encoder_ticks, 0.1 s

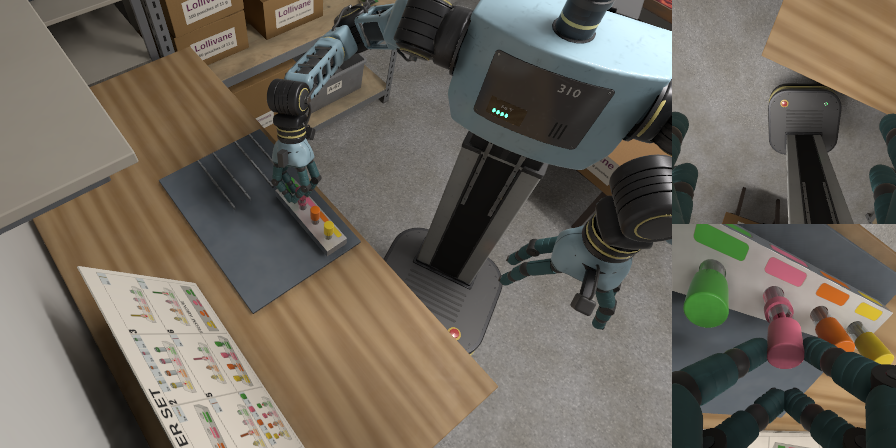R joints -47 40 40 132 -113 79 90, 318 -378 108, 32 23 -92, -10 97 21, 16, tips 18 -15 130, 19 17 131, -19 5 130, -19 -5 130. L joints 102 37 -76 101 -76 109 -22, 434 126 370, 0 0 -100, 0 -100 0, 112, tips 19 66 131, 19 -66 131, -19 -66 131, -19 66 131. Torso joints 783. Base. Camera 830 -38 965, -48 -22 -85, -48 88 4
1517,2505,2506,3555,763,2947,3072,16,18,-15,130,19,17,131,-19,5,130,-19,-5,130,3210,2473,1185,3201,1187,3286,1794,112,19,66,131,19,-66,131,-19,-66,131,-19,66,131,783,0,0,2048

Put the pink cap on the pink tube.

1516,2500,2501,3546,762,2939,3062,1,18,-4,126,19,-4,122,-19,-10,120,-19,11,121,3210,2473,1185,3202,1188,3286,1794,112,19,66,131,19,-66,131,-19,-66,131,-19,66,131,783,0,0,2048
